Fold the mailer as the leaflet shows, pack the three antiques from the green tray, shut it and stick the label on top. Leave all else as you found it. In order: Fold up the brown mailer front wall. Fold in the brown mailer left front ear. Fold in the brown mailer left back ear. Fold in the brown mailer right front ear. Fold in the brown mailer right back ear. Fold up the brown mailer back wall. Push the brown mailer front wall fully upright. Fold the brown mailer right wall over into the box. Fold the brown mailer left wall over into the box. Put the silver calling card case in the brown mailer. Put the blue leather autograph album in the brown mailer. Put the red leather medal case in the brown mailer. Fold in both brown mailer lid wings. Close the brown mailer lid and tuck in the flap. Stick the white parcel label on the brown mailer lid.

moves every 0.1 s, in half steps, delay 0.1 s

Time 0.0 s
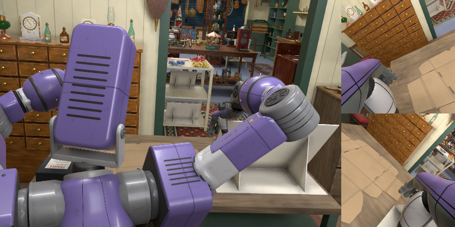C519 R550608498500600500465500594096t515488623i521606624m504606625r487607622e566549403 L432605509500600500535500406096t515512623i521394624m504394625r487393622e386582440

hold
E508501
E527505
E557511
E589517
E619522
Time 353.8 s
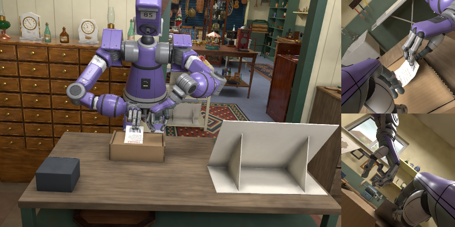C519 R471631566505551414515414451000t514545623i522555625m505554624r490543556e390615626 L496624551500600491599501512020t515470624i524436625m506436625r490460566e560587616

hold
Rm496489494 L468508492506500500500
L435516485510500499500
L417518482510500499500
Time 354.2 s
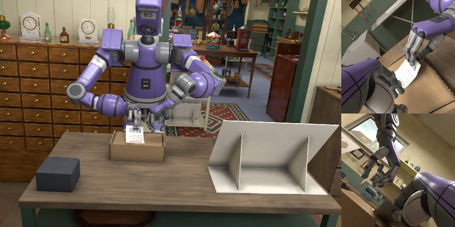C519 R471631566505551414515414451000t513544623i522554624m507554624r490543556e390615626 L492625551500600494599501512020t515470624i524436625m506436625r490460566e554587612

Rt499521490i499488495m499487493 L421518482510500499500
Rm499486492 L425520484510500499500
L431524484508500498500
L456530490504500498500
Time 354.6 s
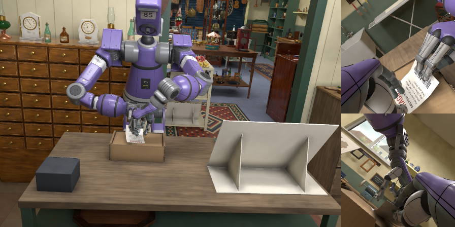C519 R471631566505551414515414451000t512544623i523553624m507555624r490543556e390615626 L475629547501600502599498511020t515470624i524436625m506436625r490460566e536586606

L480534495502500500500
Rt501522490i498490495 L498530500
L500522502
hold
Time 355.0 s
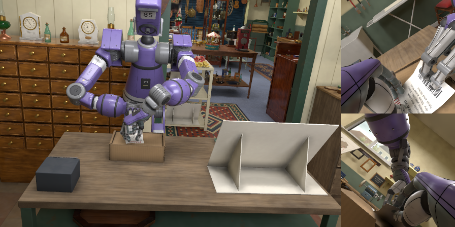C519 R471631566505551414515414451000t511544623i523553624m505554624r490543556e390615626 L470635546501600504599499511018t515470624i524436625m506437624r490460566e533587606

Rt502522490 Lm500497502
hold
Li500498500m500496502
Rt503522490i498488495 Li500498501m500495503
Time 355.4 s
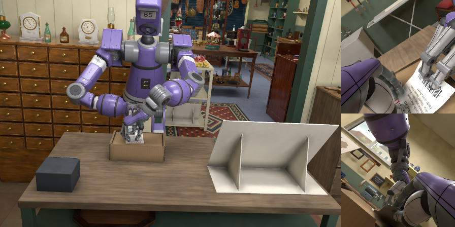C519 R471631566505551414515414451000t511544623i523554624m505554624r490543556e390615626 L470635546500600503599499511018t515470624i524437625m506438624r490460566e533588606

Li500497501
Rt502517492i498491496m500489494 Lt500501500m500494503
R500496500t501506498i499497499m500496498
R500494502t500499500i499501500m500501500 Li500497501m501493503
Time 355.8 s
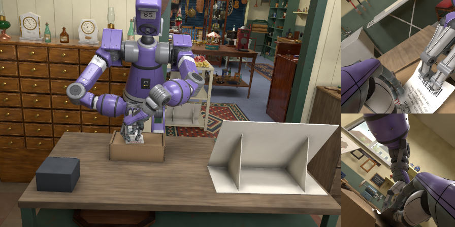C519 R471631566505551414515414451000t511544623i524553624m506554624r490543556e390615626 L470635546501600503599499511018t515471624i524437625m506438624r490460566e533588606

R499492514t500499500i500502500
R499492528t500499500i500503500m500502500 Li500497501m501493504
R490486540t500500499i500503500m500503500 Li500497501m500493504
R476478545t501495499i500506500m500506500r500499501e473492513 Lt500499500m500493503
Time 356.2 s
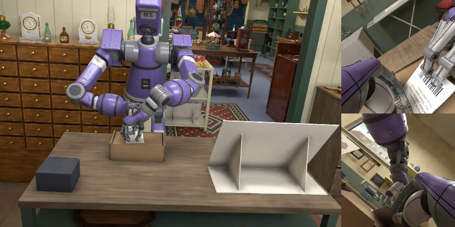C519 R471630569505551414515414450002t511539624i524556624m506556624r490543556e389616628 L470635546500600504599499511021t515471624i524435626m507436625r490460566e533588606

R448466543t503493500i500505501r500499505e447476519 Lm500494502
R428460536t504491500m500504501r500499505e428464528 L504516498m500495502
R447472521i500502501r500499505e449472523
R478488505t503496500r500499505
